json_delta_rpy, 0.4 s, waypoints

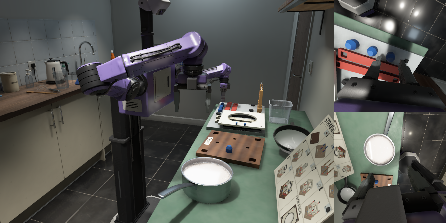R 410 -345 303, 0 0 -100, -96 -29 0, 94. L 316 586 76, 0 -1 -100, -25 97 -1, 48. Base. Camera 684 -1131 578, -40 86 -32, 91 42 -2

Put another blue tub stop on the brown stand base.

{"right": {"position": {"x": 0.0, "y": -0.2, "z": -0.1}}, "left": {"position": {"x": 0.2, "y": 0.9, "z": -37.6}, "rotation": {"roll": 0.1, "pitch": 0.1, "yaw": -0.5}}}
